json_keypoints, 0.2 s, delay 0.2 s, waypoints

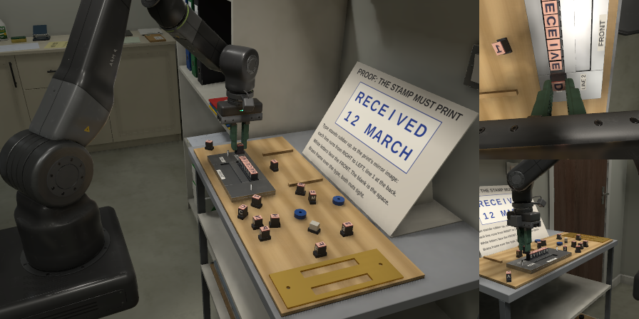R 520 199 74, -2 0 -100, -99 10 2, 17. Base. Camera 108 -727 554, 36 81 -46, 91 -41 0
{"arm": {"points": [522.3, 198.5, 193.6, 538.7, 197.1, 73.3, 501.5, 200.8, 74.0]}, "base": [0.0, 0.0, 0.000]}

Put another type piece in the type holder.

{"arm": {"points": [536.5, 197.5, 177.9, 540.2, 197.3, 56.9, 508.2, 200.4, 60.2]}}
